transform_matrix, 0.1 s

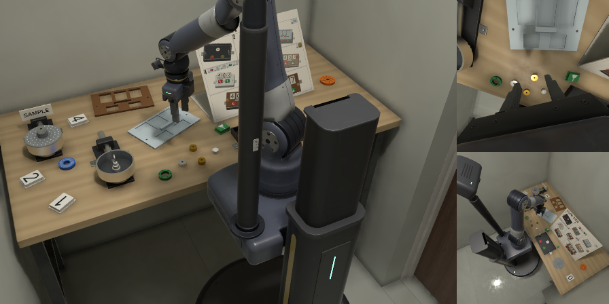R 373 163 134, 0 -1 -100, 67 -74 1, 51. Base. Camera -781 544 994, 69 -33 -64, -43 -91 0
matrix: 0.742 0.670 0.005 0.373 0.670 -0.742 -0.010 0.163 -0.003 0.010 -1.000 0.134; gripper: 0.051
base: 0.000 0.000 0.000

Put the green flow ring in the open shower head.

matrix: 0.687 0.726 0.003 0.341 0.726 -0.687 -0.002 0.204 0.001 0.003 -1.000 0.113
